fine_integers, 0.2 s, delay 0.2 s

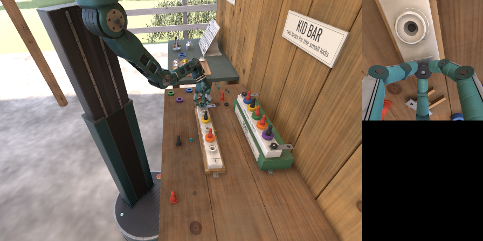R 157 451 74, -1 0 -100, -100 6 1, 19, tips 0 -17 151, 16 9 152, -16 9 151. Base. Camera 681 -364 747, -51 58 -64, 78 62 -5
15697,45144,7359,21549,-22838,-100,1912,0,-1730,15127,1577,910,15162,-1565,903,15119,0,0,0

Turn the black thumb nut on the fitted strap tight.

15722,45130,7427,9267,-30077,-367,3840,0,1936,12336,-2736,-1597,10669,2703,-1578,10835,-8,0,0
